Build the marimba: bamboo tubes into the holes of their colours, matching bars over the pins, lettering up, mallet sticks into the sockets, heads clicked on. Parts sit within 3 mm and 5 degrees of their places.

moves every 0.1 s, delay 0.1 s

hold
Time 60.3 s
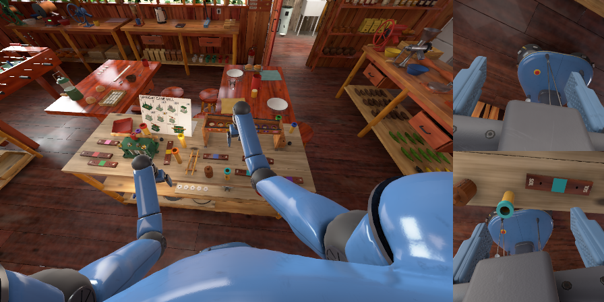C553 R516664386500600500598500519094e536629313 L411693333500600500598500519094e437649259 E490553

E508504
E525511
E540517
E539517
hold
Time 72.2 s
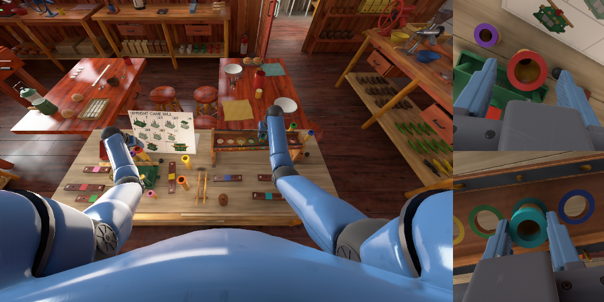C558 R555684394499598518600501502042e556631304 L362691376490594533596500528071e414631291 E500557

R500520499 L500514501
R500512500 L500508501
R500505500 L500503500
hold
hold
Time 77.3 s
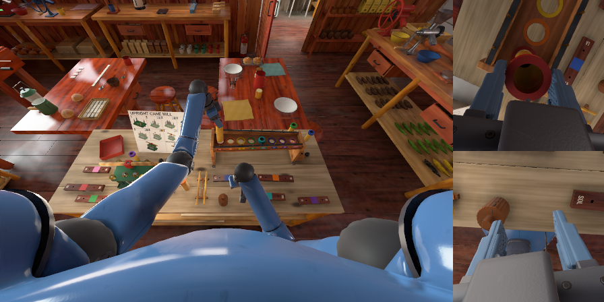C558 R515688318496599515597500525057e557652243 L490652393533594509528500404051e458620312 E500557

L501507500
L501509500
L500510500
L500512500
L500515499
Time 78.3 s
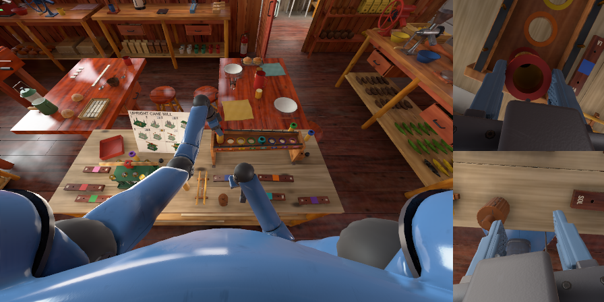C558 R515688318496599515597500525057e557652244 L490671393532594510528500404051e458624308 E500557

L499535500
L500531499
L500525499
L500517500
L500510500500500500510
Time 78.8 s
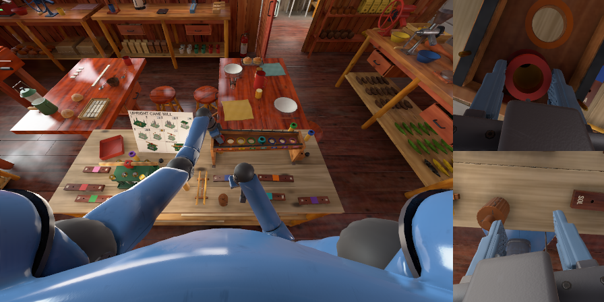C558 R515688318496599515597500525057e557652243 L490689392532594510528500404051e458624308 E500557

L500504500500500500508
hold
hold
L500499499
L500491500
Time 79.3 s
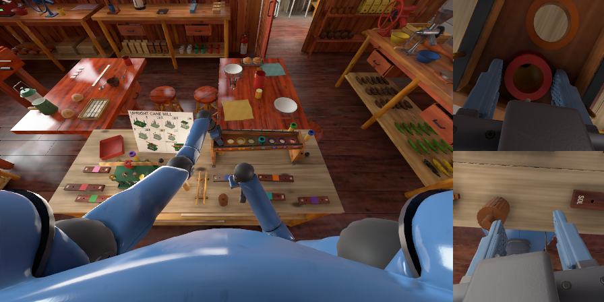C558 R515688318496599515597500525057e557652244 L490691393532594510528500404059e458623309 E500557

L500480501
L496472500499497500500
L492469500498493501500
L487477499497488502500
L484488498496485503500
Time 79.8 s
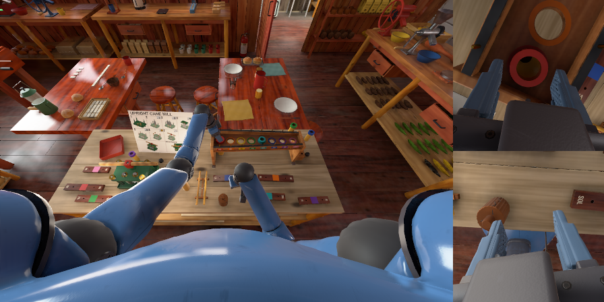C558 R515688318496599515597500525057e557652243 L488680393531594510533500405059e458625308 E500557

L482496497496484503500
L482499497496483503500
L482501496496483503500
L482502495496483503500
L482502494496483504500
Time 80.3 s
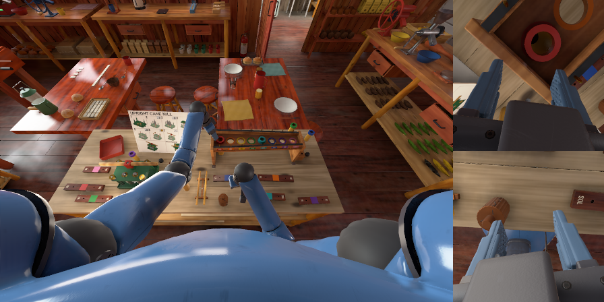C558 R515688318496599515597500525057e557652243 L479678391523597512560496420059e455628305 E500557

L481502494496483504500
L481503494495483503500
L482503494496483503500
L482504494496483503500
L483505493496483503500
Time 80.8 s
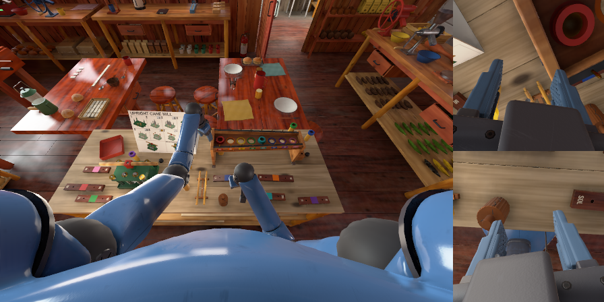C558 R515688318496599515597500525057e557652244 L468679388513599510583495445059e453630303 E500557

L483506492496483504500
L484507492496483504500
L485508492496483503500
L486508493497484503500
L489507494498488503500
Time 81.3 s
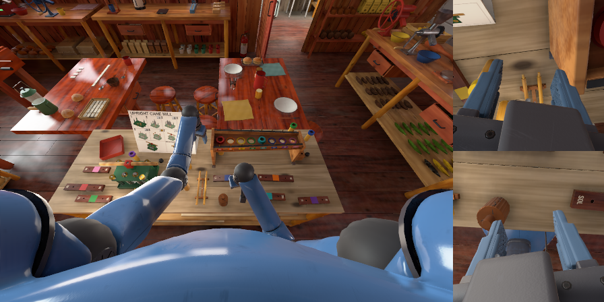C558 R515688318496599515597500525057e557652244 L459683383505600505597497475059e451631301 E500557

L493505496498492502500
L496502498499495501500
L499500499
hold
hold
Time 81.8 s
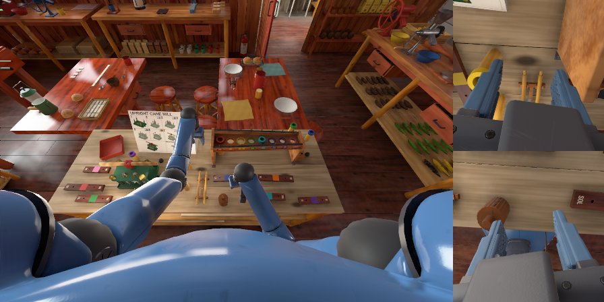C558 R515688318496599515597500525057e557652244 L456685382501600503599499489059e451632300 E500557

hold
B500503500
B500509500
B500517500
B500523500
B500529500
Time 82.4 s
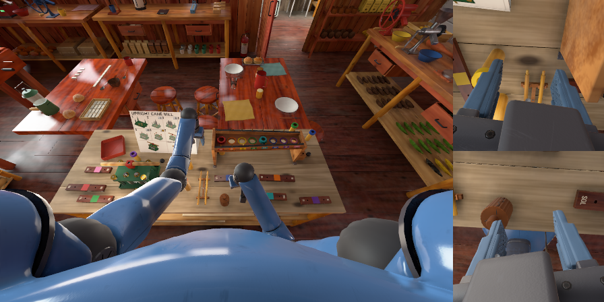C558 R514688318496599515597500525057e555652243 L455685381500600503599500489059e449632300 E500557

B500535500
B501541500
B501545500
B500549500
B500553500
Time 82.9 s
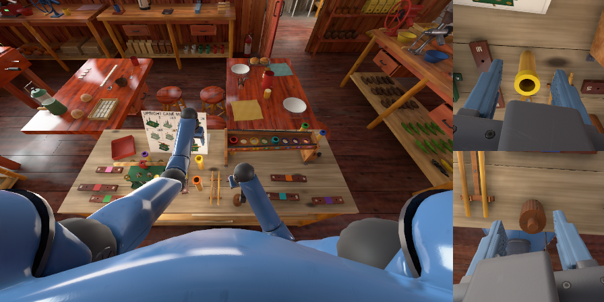C558 R515688318496599515597500525057e556652244 L456685382501600503599499489059e450632300 E500557

B501556500
B501558500
B500560500
B500561500
B500560500
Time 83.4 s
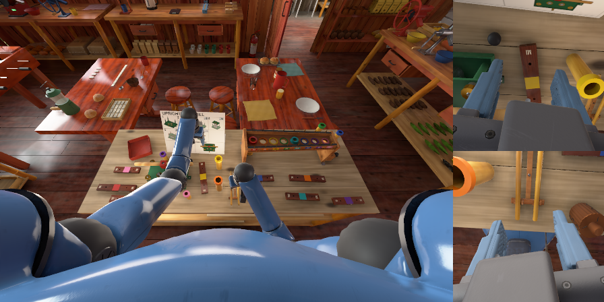C558 R515688318496599515597500525057e557652243 L456685381501600503599499489059e451632300 E500557

B501559500
B501558500
B501556500
B500553500
B500550500
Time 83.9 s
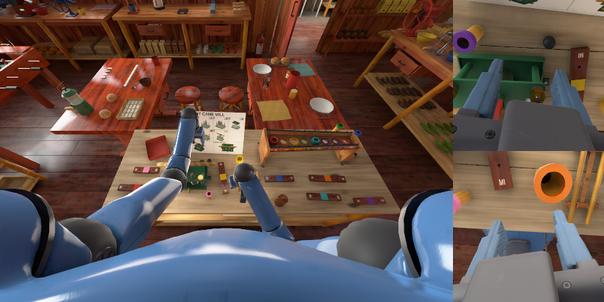C558 R515688318496599515597500525057e557652244 L456685381501600503599499489059e451632300 E500557

B500545500
B500540500
B500534500
B501528500
B501523500
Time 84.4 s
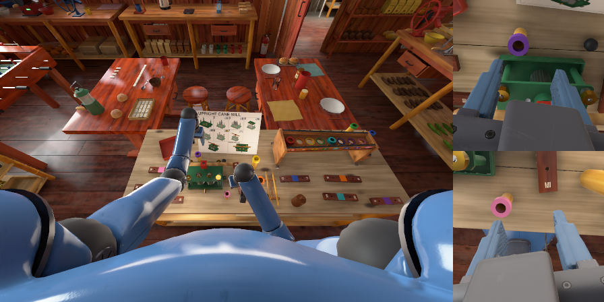C558 R515688318497599515597499525057e558652244 L456685382501600503599499489059e452632300 E500557

B500517500
B500509500
hold
hold
hold
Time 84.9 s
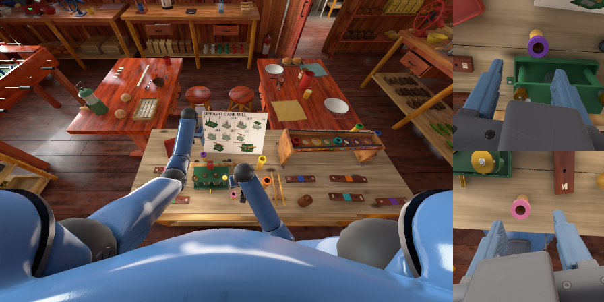C558 R515688318497599515597499525057e558652244 L456685381501600503599499489059e452632300 E500557

hold
hold
hold
R499501500 L499501500
R500506500e500506500 L500506500e500506500
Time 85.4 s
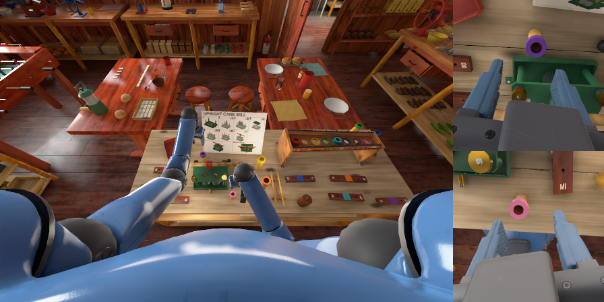C558 R515688318496599515597500525057e557652243 L456685381501600503599499489059e451632300 E500557

R501514499e500515500 L501513500e500515500
R501521499e500521500 L501521499e500521500
R500525500e501521499 L500525500e500522499
R500525501e501520499 L500525500e500521500
R500521500e500520500 L499522500e500520500
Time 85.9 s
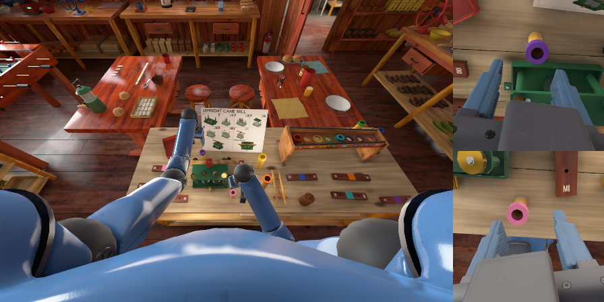C558 R515689318496599515597500525057e556652243 L456686381501600503599499489059e451632300 E500557

R500517499e500520500 L500518500e500520500
R500511499e499519502 L500511500e500519500
R500504500
hold
hold
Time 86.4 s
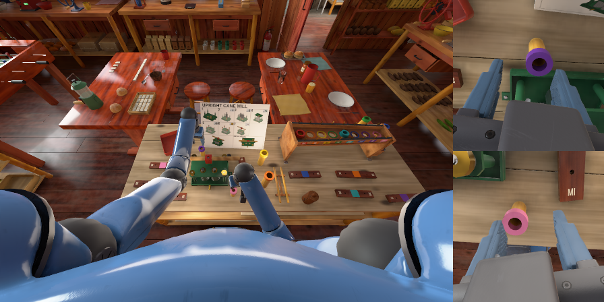C558 R515687318496599515597500525057e557652243 L456685381501600503599499489059e451632300 E500557

hold
hold
R494503496 L504504497499497500500
R488505493501499500500 L507509495498493501500
R485506491501498500500 L508510495498491501500
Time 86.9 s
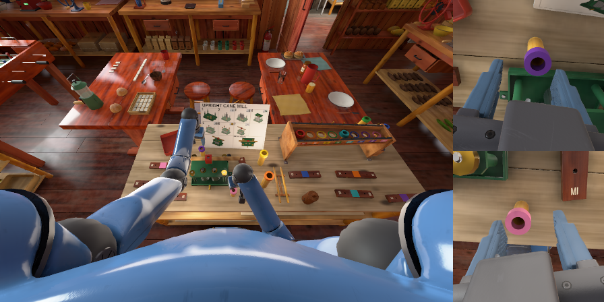C558 R513688317496599515597500526057e557652243 L457686381501600502600499492059e451632300 E500557

R486505491501498501500 L508509496499492500500
R491503495 L505505497
L502502499500499500500
L500500500
hold
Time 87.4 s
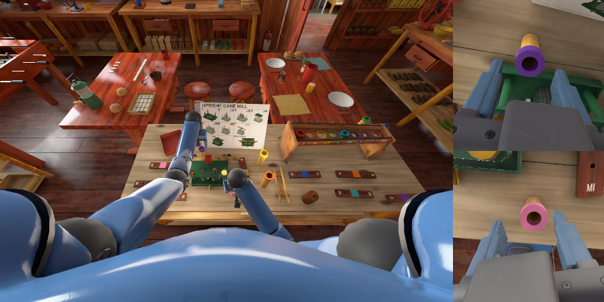C558 R508690314495599517596500528057e558652243 L460689380500600500600500501059e453632300 E500557

R501500500 L500501500
R503507499 L501507500
R504515498500500500494 L502514500499500500495
R504518499 L502518500
R503517500500501500492 L501517500500499500493
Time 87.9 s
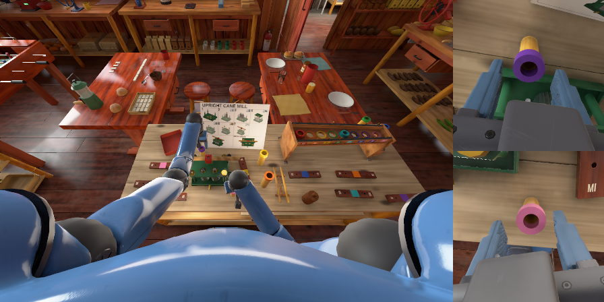C558 R509694314495599516596500528057e558652241 L460694380500600499600500501058e453632300 E500557

R501514500 L500513500
R500509500 L500509500
R500504500 L500504500
hold
hold
